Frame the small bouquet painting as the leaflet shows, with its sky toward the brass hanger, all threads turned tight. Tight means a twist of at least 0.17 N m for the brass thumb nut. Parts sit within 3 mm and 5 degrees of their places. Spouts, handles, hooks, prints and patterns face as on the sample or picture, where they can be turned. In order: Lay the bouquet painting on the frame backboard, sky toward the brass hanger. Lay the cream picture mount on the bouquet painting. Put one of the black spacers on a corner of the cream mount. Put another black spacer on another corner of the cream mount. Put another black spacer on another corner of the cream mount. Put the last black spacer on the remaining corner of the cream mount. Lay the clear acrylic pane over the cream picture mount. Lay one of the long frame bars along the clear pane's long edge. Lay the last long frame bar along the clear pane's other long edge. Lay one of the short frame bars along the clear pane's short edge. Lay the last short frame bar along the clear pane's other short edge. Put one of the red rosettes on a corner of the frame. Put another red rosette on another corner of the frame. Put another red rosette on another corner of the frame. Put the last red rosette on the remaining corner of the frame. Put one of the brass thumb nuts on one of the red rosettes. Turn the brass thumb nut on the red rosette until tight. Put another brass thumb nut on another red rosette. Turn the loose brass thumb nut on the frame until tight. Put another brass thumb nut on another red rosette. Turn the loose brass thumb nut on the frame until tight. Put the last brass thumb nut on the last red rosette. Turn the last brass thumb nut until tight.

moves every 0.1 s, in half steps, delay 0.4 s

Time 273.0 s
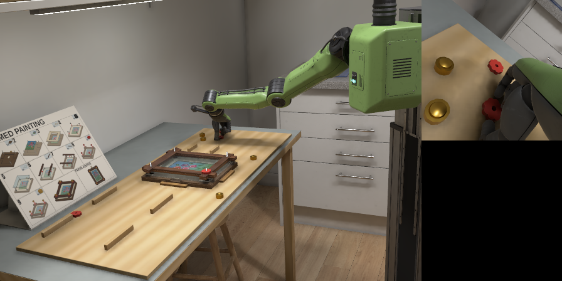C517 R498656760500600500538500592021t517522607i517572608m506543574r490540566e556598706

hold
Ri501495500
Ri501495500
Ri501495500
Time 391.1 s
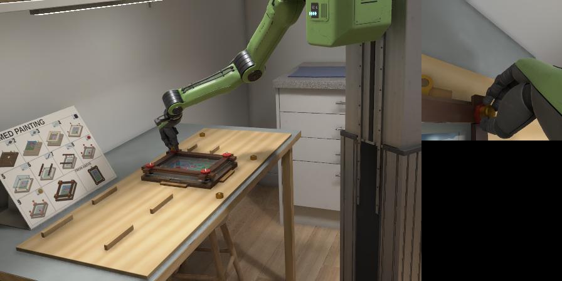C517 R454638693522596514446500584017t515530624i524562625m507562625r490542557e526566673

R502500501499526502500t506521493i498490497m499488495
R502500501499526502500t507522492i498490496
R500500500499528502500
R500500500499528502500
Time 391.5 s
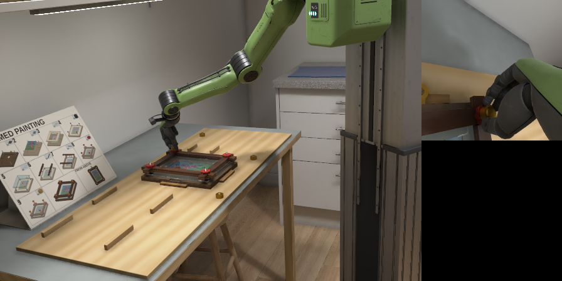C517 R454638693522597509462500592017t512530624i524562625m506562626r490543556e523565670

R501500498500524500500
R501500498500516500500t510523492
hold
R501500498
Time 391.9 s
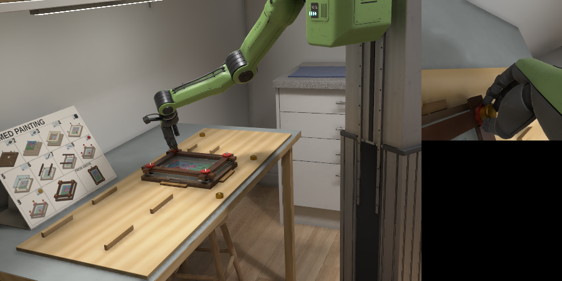C517 R454638693522598504481500598016t511531624i524562625m506562625r490543555e518564667

hold
hold
R501500498500512500500t511523492
R500500500500524500500
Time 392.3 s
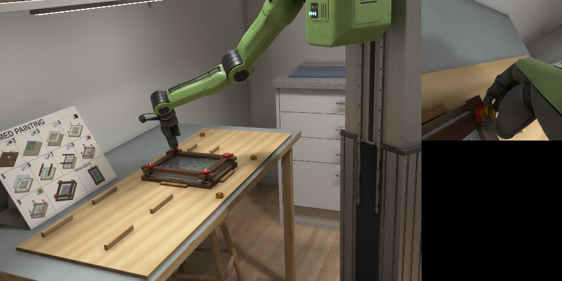C517 R454638693521598502489500599016t512530624i524561624m506562626r490543555e517564666

R500500500500528500500
R501500498499528502500
R503500499499528502500t504521492m500487494
R504500499499528502500
R504500499501526503500
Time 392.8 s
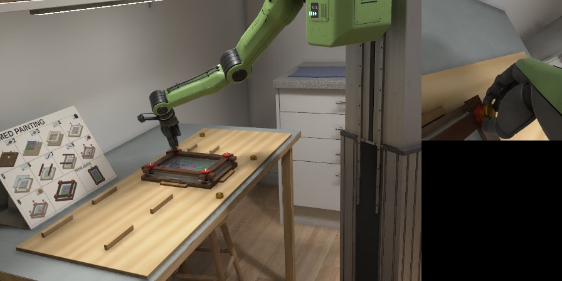C517 R454638693521598500500500600015t517531624i524561624m506563626r490543555e513562663

R504500499501526504500
R505500497503528505500
R505500497503526505500
R505500497501516503500
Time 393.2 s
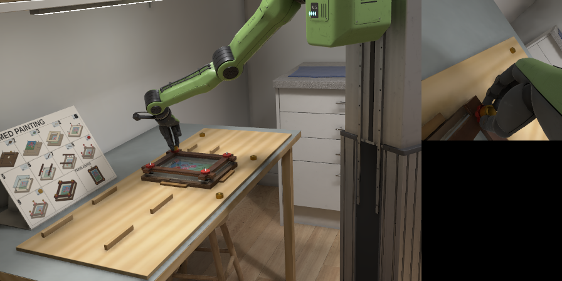C517 R454638693519598496519500598015t516532624i524560624m506564626r490543555e507559660

hold
Rt508521492m500485494
hold
Rt506516494i498494498m500488495
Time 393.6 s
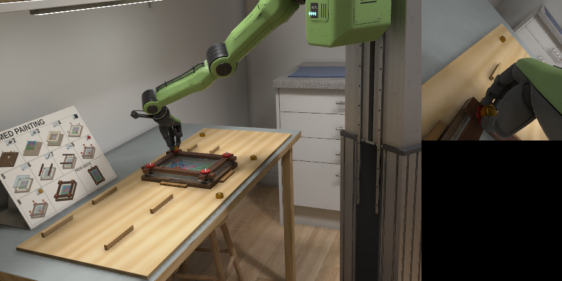C517 R454638693514599494536500593015t514532624i524560624m506564626r490543555e503556658

R503500497500502500500t502506499i499498500m499496499
Rt500499500i500501500m499501500
Rt500498500i500502500m499502500
Rt500497500i500503500m500503500
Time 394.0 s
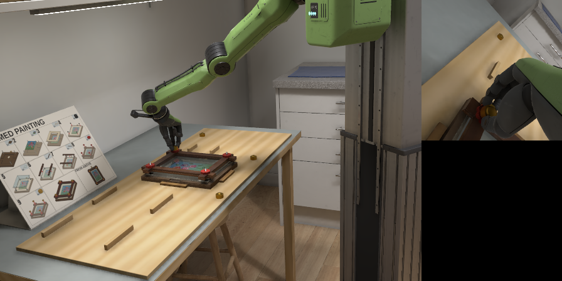C517 R454638693514599494537500593015t514532624i524560624m507564626r490543555e503556658

R504500499t500496500i500504500m500504500
Rt500493500i500508500m500506499r500498505
R502500501t501494500i499509500m500504499r500497506
Ri499506500r500497507
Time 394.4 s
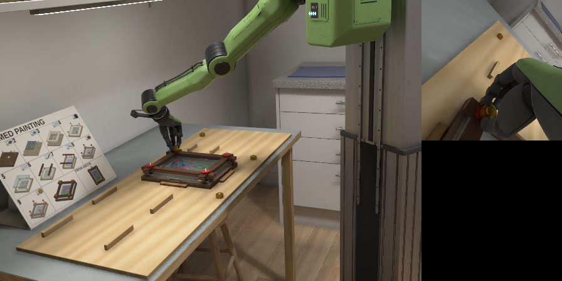C517 R454638693514599494537500593020t514530624i525563624m506566626r490543555e503556657

Ri499501501r500499506
R500496500
R498484499503502499500r500501503
R500470500504504495500
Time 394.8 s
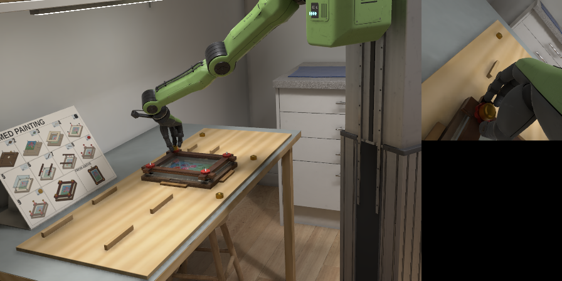C517 R454638693514599494538500593034t515523624i524572625m506571625r490540561e503556657

R500464500504506495500
R500468500504504495500
R501480498
hold
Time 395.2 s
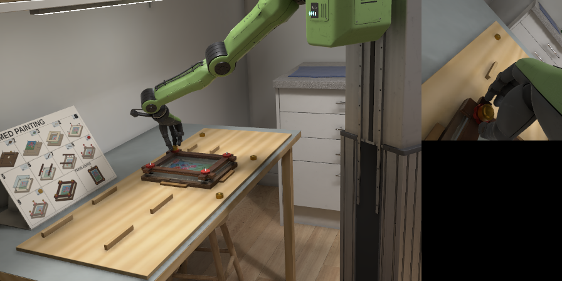C517 R454635693515599496539498592034t515523624i524571625m506572625r490540566e503556658

hold
hold
R500500500
hold
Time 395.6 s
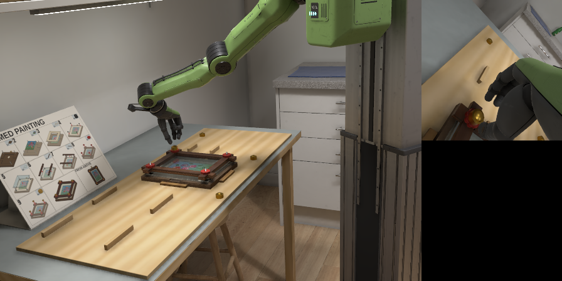C517 R454631693518598497541495591034t515523624i524571625m506572625r490540566e503556659

Rt500496501i499505501m500496498
Rt500486502i497517502m499483487
Rt500474501i494525501m499474469
Rt501472499i494526498m500477460
Rt500478497i494519496m501489468
Ri498510497m501497483
Ri498504498m501498492
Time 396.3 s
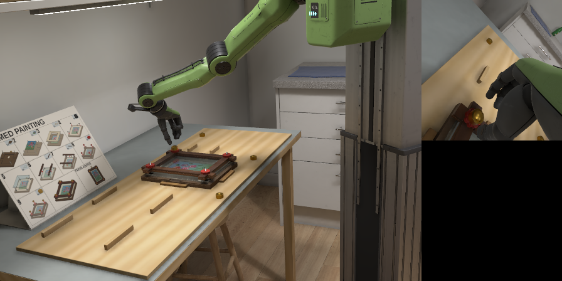C517 R454631693518598497541496591046t515510626i521587628m505554611r490540566e503556659

Rm500500494
R501500498t500508501i499496501
R497500491498492499500t500517502i499488502
R495498484497482497500i500482502
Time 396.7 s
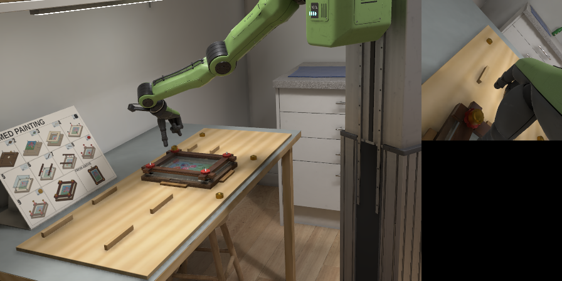C517 R454631693518598497541496591071t515489623i516605624m506543579r490540566e503556659

R493498477494472494500t500512500
R492496470492468493500t500510500i500490500
R496496467494466494500t500511500i500490500
R498496466494464494500t500512500i500490500
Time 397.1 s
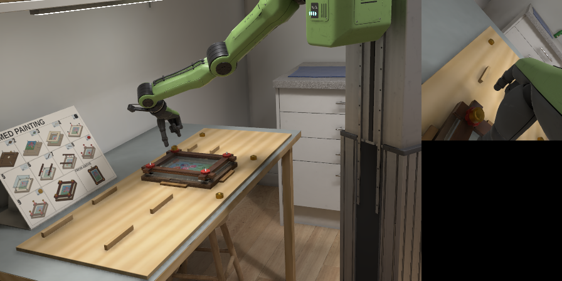C517 R454631691519598497535496594052t515502625i515594626m506543575r490540566e505557660

R501496465492464491500t500510500i500489500
R503494463492464491500t500508500i500495500
R503496463492464491500t500502500i500494500
R506496462494464494500t500502500
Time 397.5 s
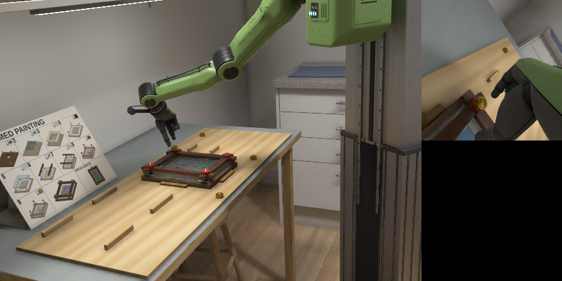C517 R453630685524597497509501600032t515514625i515580626m506543575r490540566e511562661

R508496463494466494500t501505499i501491499m500500499
R509496463494466492500t501501500i500499500m500501500
R510498461494464492500
R510500461494464494500t500499500m500500501
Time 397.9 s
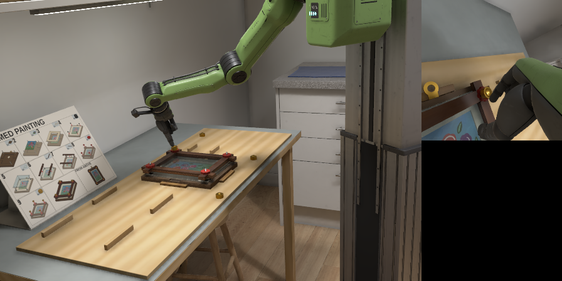C517 R454629677531595500482506598022t515521625i515573626m506543574r490540566e516565663

R510498461494464494500
R510498461494464494500
R510500461493464496500
R510500461495464496500
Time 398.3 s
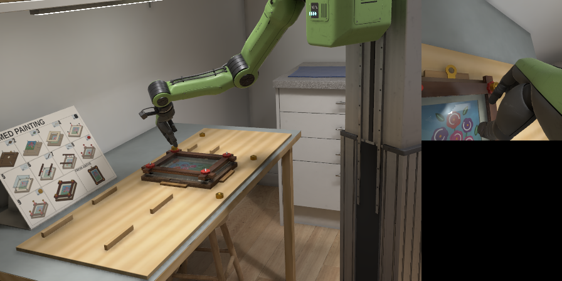C517 R457628669535593504458512590020t515522625i516571626m506544574r490540566e522568664

R510500461495464496500
R510500461495464496500
R511500459495464496500
R513502460494464498500
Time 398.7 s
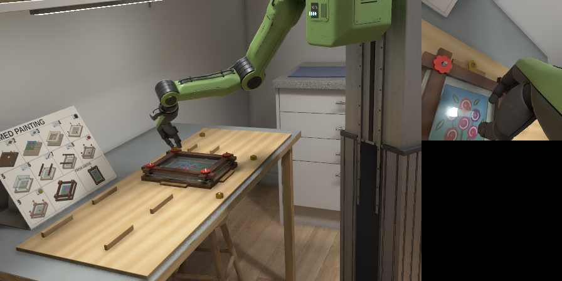C517 R459627661537592510435518574020t515523624i516572626m506543575r490540566e527571664

R513502460494464498500
R512504462496464499500
R512504462496464501500
R514504461496464501500
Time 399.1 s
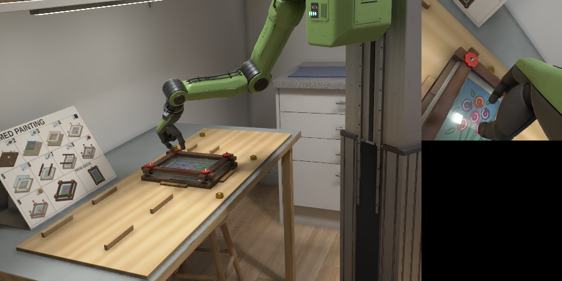C517 R461627653535592517418522553020t515523624i516572626m506543575r490540566e532573664

R514502461496462501500
R514504461497462501500
R514504461497464503500
R514506461497464503500
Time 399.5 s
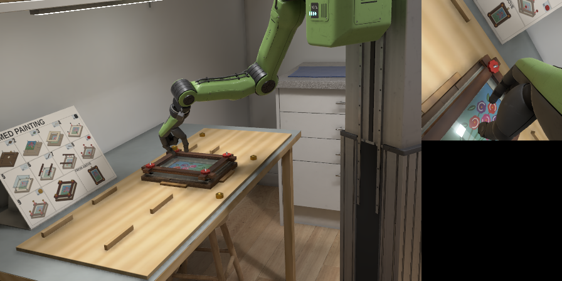C517 R464628645530593523407523528020t515523624i515572626m506543575r490540566e538576663

R514506461497464503500
R515506459498464506500
R515506459498464506500
R517508459498464506500
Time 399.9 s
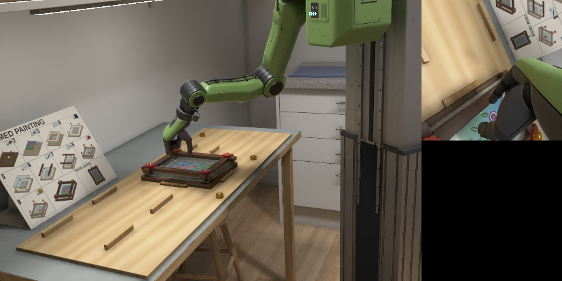C517 R466629638521594529402521501020t515523624i515572626m506543575r490540566e544578662

R516510461500464508500
R516510461499464510500
R514510461501464511500
R517510459501464511500
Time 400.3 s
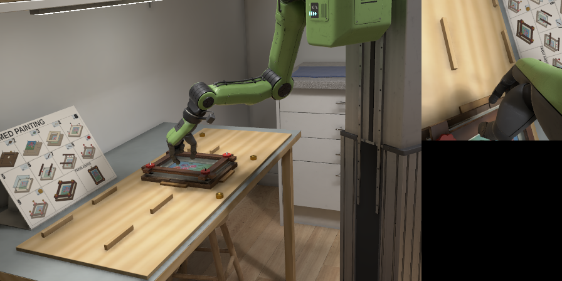C517 R469630629509594532405517474020t515523624i515572626m506543575r490540566e550580660

R517510459500466513500
R517510459502466513500
R516508461503468516500
R518506464502470515500
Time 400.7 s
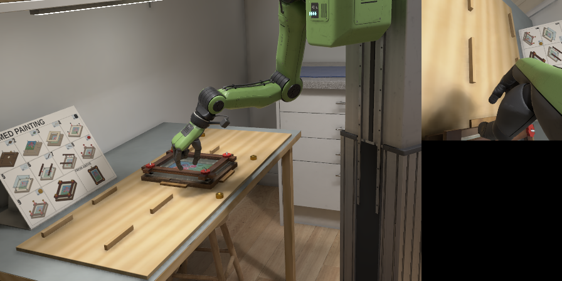C517 R472632621492594532415511449020t515523624i515572626m506543575r490540566e557582658

R516504469502476515500
R511502478503482511500
R506502487502490507500
hold
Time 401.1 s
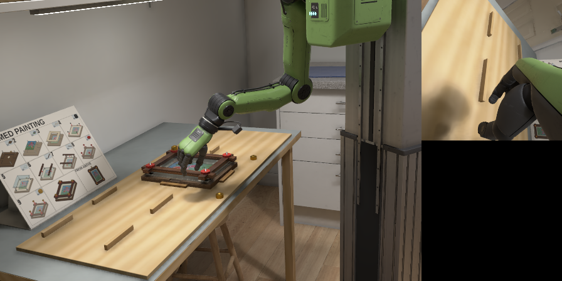C517 R475634613474592530429503430020t515523624i515572626m506543575r490540566e565583654

hold
hold
hold
B499500501
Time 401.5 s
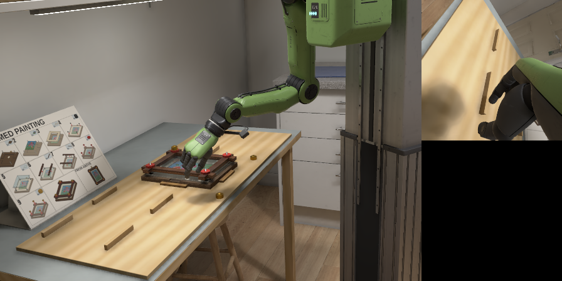C517 R476634610466590528435500424020t515523624i515572626m506543575r490540566e568583653

B490500508
B475500519
B461499529
R509494503 B454499534
B457499531
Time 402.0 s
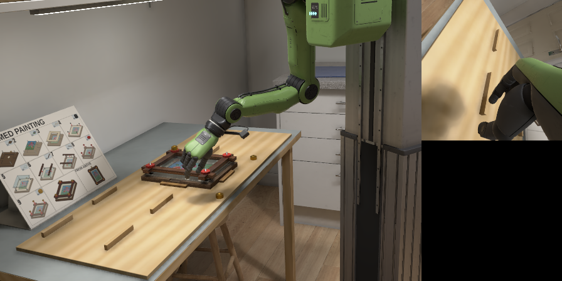C517 R476634609467590528436500423020t515523624i515572626m506543575r490540566e569583653

R500500500500500500500 B469499522
B487500510
hold
hold
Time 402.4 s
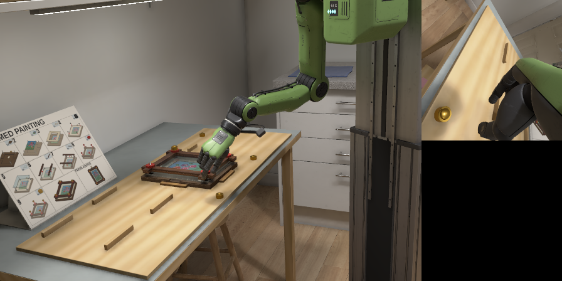C517 R493633607464590525443500418020t515523624i515572626m506543575r490540566e580583659

hold
hold
hold
hold
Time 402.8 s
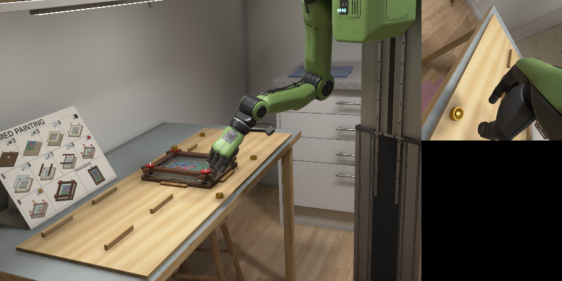C517 R494634606464590524445500417020t515523624i515572626m506543575r490540566e582583661

hold
R498520499
R500536500
R502542501500498500500
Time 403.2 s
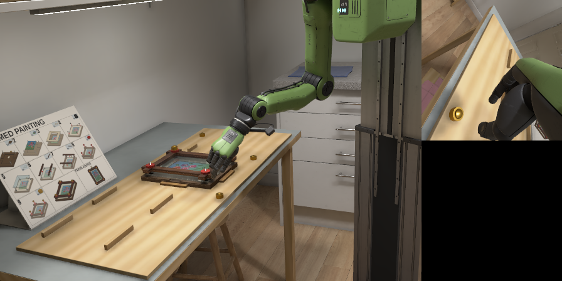C517 R495634607464590524445500417020t515523624i515572626m506543575r490540566e582583661

R502538501
R500522500
hold
R500500500
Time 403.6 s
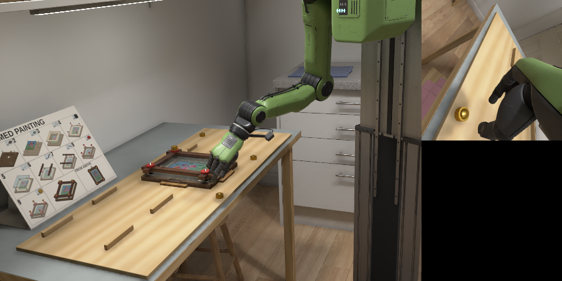C517 R495640606464590524445500416020t515523624i515572626m506543575r490540566e581583659

hold
hold
hold
R501520498
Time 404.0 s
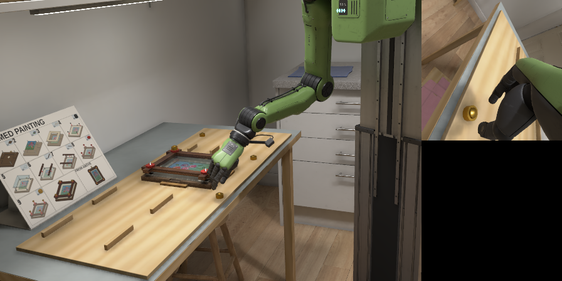C517 R495643606464590524445500416020t515523624i515572626m506543575r490540566e581583659

R499538497500498500500
R499540497
R501530498
R501516498
hold
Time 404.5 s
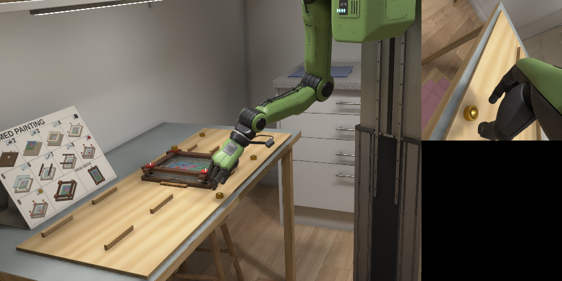C517 R495646606464590524446500416020t515523624i515572626m506543575r490540566e581584657

hold
Rt500504500i500494499
Rt500505500
Rt500505500i500494500
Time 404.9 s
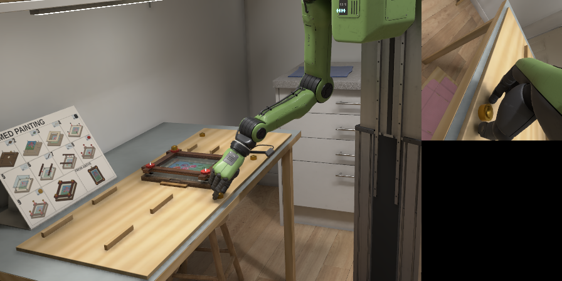C517 R495651606463590523446500416020t515523624i515572626m506543575r490540566e580584656

R502500501t500504500i500496500
Rt500504500i500496500
Rt500504500i500499500
Rt500504499i500495499m500500499
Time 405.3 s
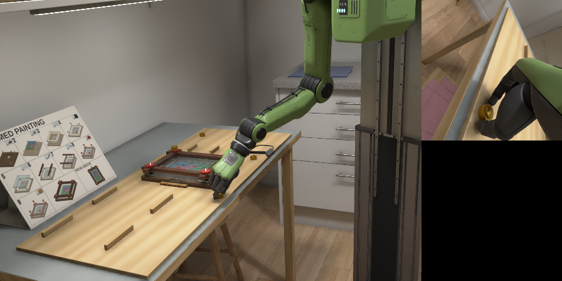C517 R495651606463590523446500416013t515527624i516566625m506543575r490540566e580584656

Rt501508497i501490497m500500497r500500497
R500496500t501511497i502486496
R498476499t501511497m500500497r500500497
R497456503500502500500t500510497i501490497m500500497r500500497
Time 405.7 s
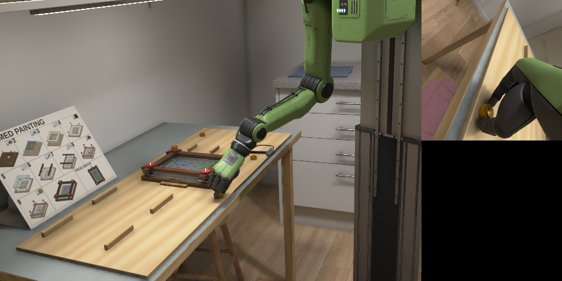C517 R495651606463590523446500416011t515529625i515566626m506543574r490540566e581584656

R488448527501512494500t500506499i500495499m500500497
R478450554503522488500m500500497r500500497
R471450568506528487500t500507498i501493498m500500497r500500497
R470452572506532487500t500509498i501491498m500500497
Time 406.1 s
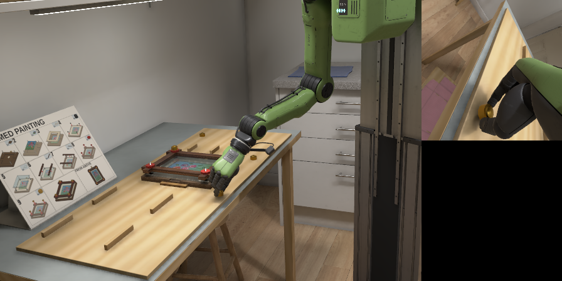C517 R495646606463590524446500416009t516529624i516563625m506543571r490540562e581584658

R470456572507536490500t500510497i502489497m500500497r500501498
R470462572506536492500t500511497i502488496m500500497r500501498
R471468570507536494500t500513497i502486496
R471472570508534497500t500511497i501488496m500501498r500501498
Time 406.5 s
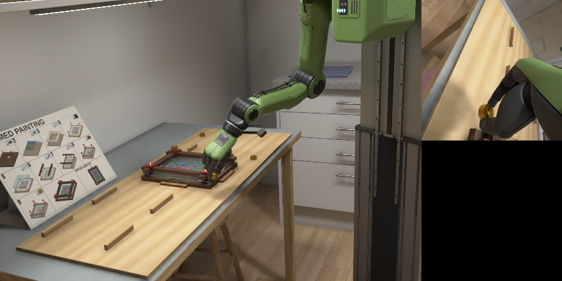C517 R490636620477592533430508429010t516529624i515564625m506544567r490541559e574581668

R471476570507534499500t500507498i501493498
R471480568507536499500t500505499i501494499r500501500
R470484567506536501500m500500501
R470488567506536501500r500500501
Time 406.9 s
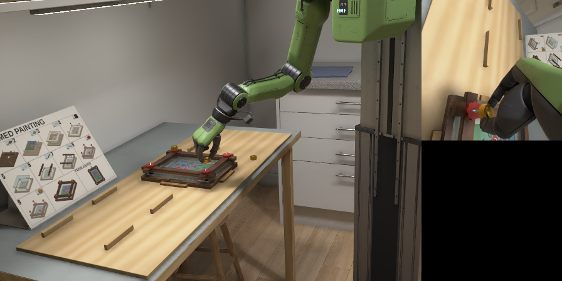C517 R485629635491591541415514450009t515530624i515563625m506544564r490542557e564576676

R471490568505536502500r500500501
R471490568505536504500
R471494568505534504500
R472500566505534504500
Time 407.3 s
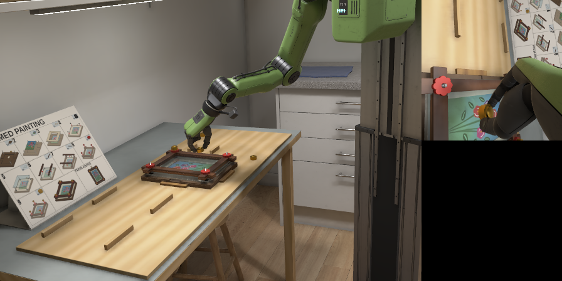C517 R479626650503589546404516476010t515529624i515564626m506544564r490543557e557571682

R472502566504534506500
R471504568503536508500
R471508568500534509500
R473510569500534511500
